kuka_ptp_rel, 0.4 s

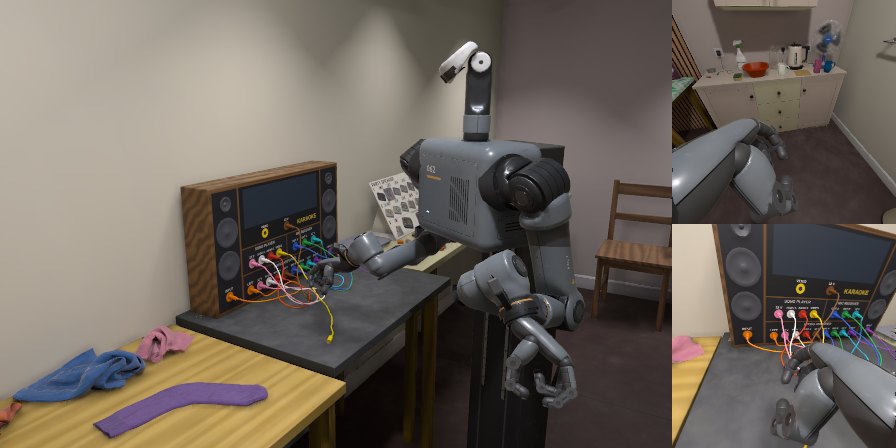R joints -40 21 -23 131 -45 -77 127, 344 -339 116, 52 -4 -85, 0 -100 5, 10, tips 18 28 108, 26 65 109, 6 44 75, -13 40 67. L joints -21 3 13 136 -31 -100 114, 315 497 212, 50 23 -84, 60 -79 13, 11, tips 18 -27 108, 26 -65 109, 6 -44 75, -13 -40 67. Torso joints 773. Base. Camera 916 1051 702, -41 -88 -25, -91 42 -1

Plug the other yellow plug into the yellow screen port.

R: PTP_REL {A1 -4.26, A2 7.18, A3 -2.33, A4 3.15, A5 8.34, A6 9.62, A7 -5.92}
L: PTP_REL {A1 -0.01, A2 -0.01, A3 -0.01, A4 0.05, A5 -0.01, A6 -0.02, A7 -0.01}
L: GRIP(10.4)
